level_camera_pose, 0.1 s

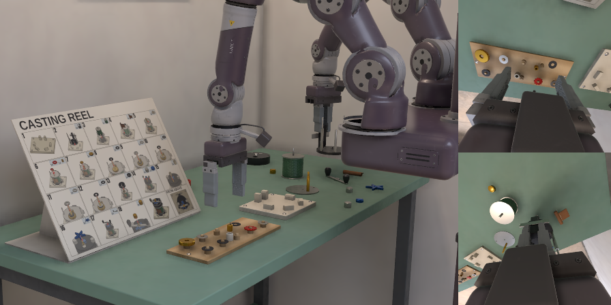R 275 357 2020, 0 100 0, 84 0 54, 17. L -3 410 1469, 0 100 0, 56 0 83, 94. Base. Camera 1348, 0 21 98, 100 -1 0
R569589755500600500584500554017 L499602617500600500556500583094 B500500500

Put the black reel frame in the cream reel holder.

R566589750500600500583500556011
